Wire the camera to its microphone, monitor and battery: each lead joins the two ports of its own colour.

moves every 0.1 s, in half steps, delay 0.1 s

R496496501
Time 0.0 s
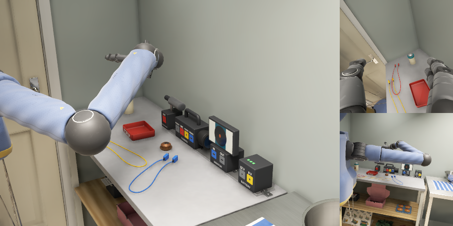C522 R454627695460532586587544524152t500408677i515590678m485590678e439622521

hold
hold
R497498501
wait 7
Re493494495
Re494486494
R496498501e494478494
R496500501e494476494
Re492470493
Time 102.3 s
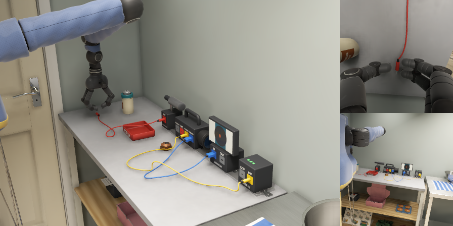C522 R407700763500600500413500450021t500478658i515521660m485521660e456566680

hold
R493516495500514500500
R488534492498526499500
R490538492498522499500
R496530499
R497522501
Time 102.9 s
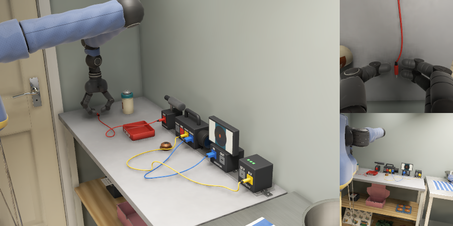C522 R406707762500600499408500462021t500478658i515521660m485521660e456572681

R497514501
R496508501e503504499
R496506499e499504502
Re499506502
hold
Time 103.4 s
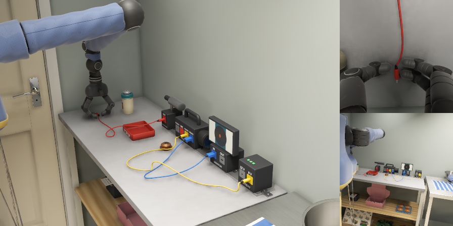C522 R406710762500600499408500462021t500478658i515521660m485521660e456574682

hold
hold
hold
R497500501
R497502501
R497498501
R498498499
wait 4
Rt500501501m500500501
Rt500505500i500495500m500496500
hold
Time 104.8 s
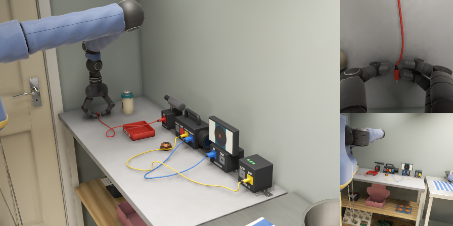C522 R406710762500600499408500462019t500479659i515520660m485520660e456574682

Rt500505500m500495500
Ri500495500m500495500
Rt500503500i500495500
Rt500503500m500495500
Rt500499500i500495500m500495500
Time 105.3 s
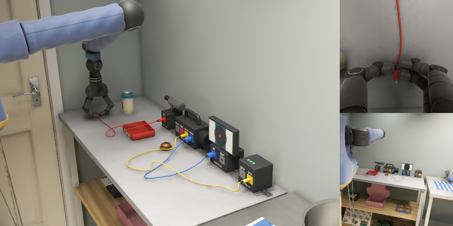C522 R406710762500600499408500462007t500484658i515513660m485514660e456574682

Ri500495500m500501500
Ri500495500
Ri500495500m500502500
Ri500495500
Ri500495500
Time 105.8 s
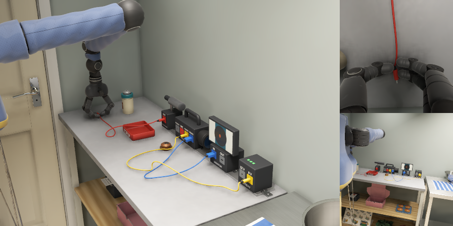C522 R406710762500600499408500462006t500482659i515508660m485514660e456574682

Rt500501500i500499499
Rt500504498i500498498m500497499
Rt500505498
hold
hold
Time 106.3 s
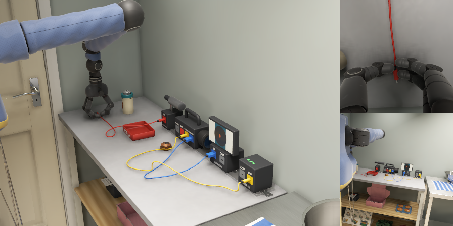C522 R406710762500600499408500462003t500484658i515507660m485514660e456574682

R496480499t500503499
R498458493503502499500
R503434478508506494500i500497499
R510422459516514491500
R515426433526522486500m500497499e539454399
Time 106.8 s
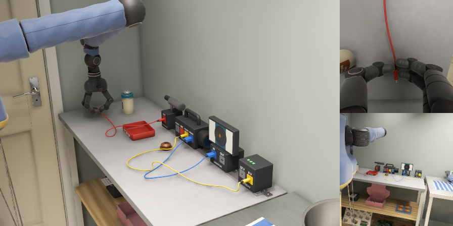C522 R408696757505600508405507468003t500485658i515507660m485513660e460567673

R519438414536526483500t500503499e545464378
R525458398529530489500e542482373
R529474393513534500500e535492381
R531488392494538513500e527498393
R532494397481538519500e520494407
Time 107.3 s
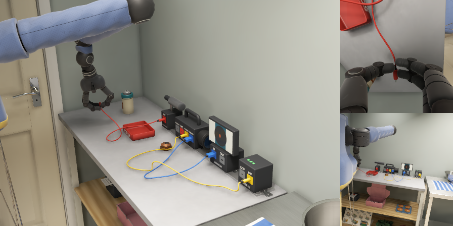C522 R415689733513597520401514496002t500485658i515507660m485513660e469561643

R534498397476540521500
R537498394476542519500
R541498394481544517500
R548498394485546512500e510508387
R552498399492546506500e503504381
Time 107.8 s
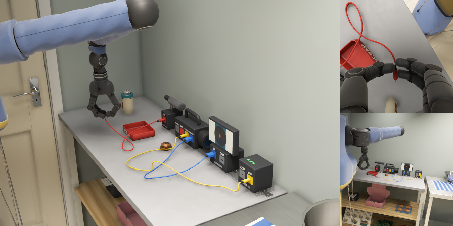C522 R427689702500600501407500536002t500485658i515507660m485513660e472561616

R558496401496548501500e499506370
R561498403497548501500e492516364
R563496403498546499500e486520370
R565498404498544499500e480520370
R566498409499544497500e474520379
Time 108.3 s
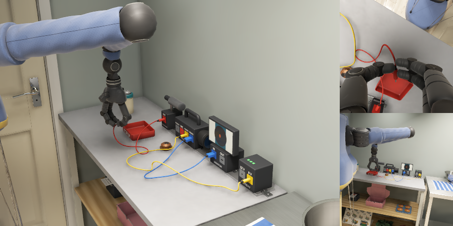C522 R442689679500600501427499568002t500485658i515506660m485512660e469564582

R575498418500542494500e472520393
R584498436499540485500t500503499e478512424
R594498467488536473500
R596498499476532466500
R585500523469526474500i500497498e534490628
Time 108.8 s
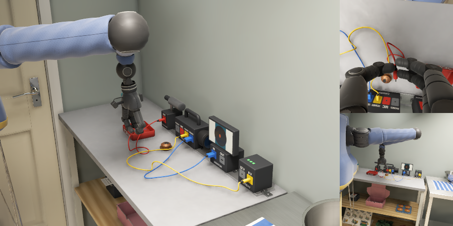C522 R467689665517598489458517589001t500485659i515506660m485512660e467565575

R570504529467520484500e529490637
R560506527468518489500e520472644
R560518527474516491500e508454653
R562536530479514495500i500497499e501460644
R554540527e500488604
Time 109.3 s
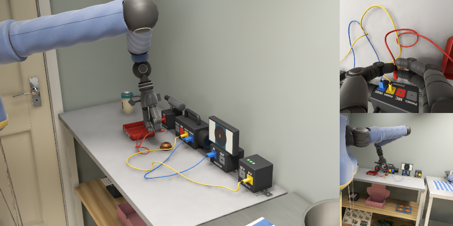C522 R483694670518592466473538588001t500485659i515506660m485512660e471557610

R539532522494502498500
R521518512m500497499
R505506504501500498500
hold
R495496502
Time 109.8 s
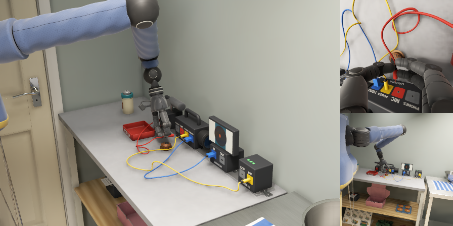C522 R489699673518591463474540588001t500485659i515506660m485512660e471558617

hold
hold
R497498501
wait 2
R495496502i500497498
R499496504501496498500
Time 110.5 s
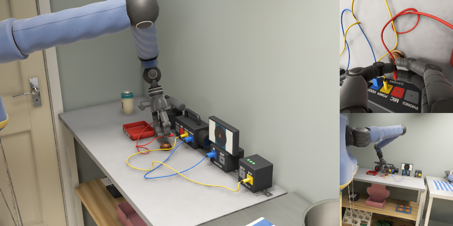C522 R489699674519591463474540588001t500485659i515506660m485512660e471558618

R503496503501490498500
R508496503501488498500
R508494503501488498500
R507494505501490498500
R507496505503490499500
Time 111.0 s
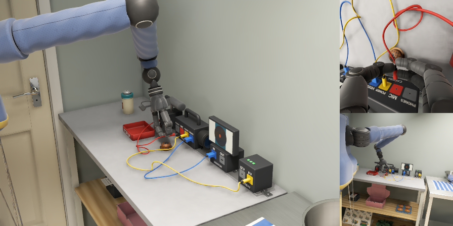C522 R491699675523591466467540585001t500485659i515506660m485512660e471558617

R509496505503492499500
R509496505501494498500
R508496507
R506496506
R507496505
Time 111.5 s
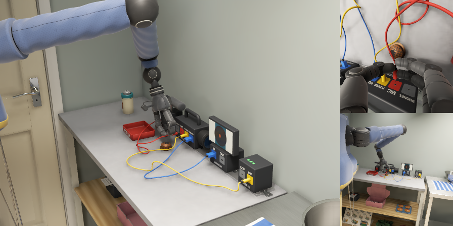C522 R494699676525591468463540584001t500485659i515506660m485512660e471558617

R507496505
R507496505
R504496506
R504498506
R504498506
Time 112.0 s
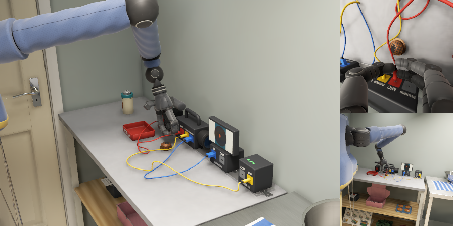C522 R496698677525591468463540584001t500485659i515506660m485512660e471558618

R507496505t500504498e499500508
R509496505i500496498
R508496507m500497499
R508496507t500505497
R510496508i500496498m500496498
